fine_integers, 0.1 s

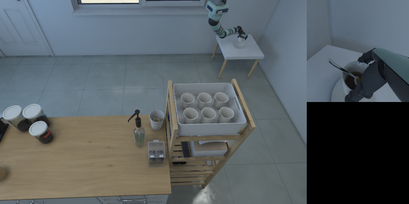R 200 -718 586, 36 -22 -91, -41 -91 6, 81, tips 15 -2 125, 25 94 126, 5 94 126, -15 90 122, -37 88 109. Base. Camera -1675 1306 2142, 58 -21 -78, -33 -94 1
19967,-71796,58585,28746,-6050,6042,8144,1450,-249,12508,2477,9366,12557,500,9423,12630,-1464,9013,12214,-3674,8839,10929,0,0,0

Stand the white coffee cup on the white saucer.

19949,-71724,55664,28655,-6058,6002,6633,1702,2333,12702,2374,7075,12546,300,8622,12618,-1489,8993,12215,-3697,8743,10991,-4,3,-1
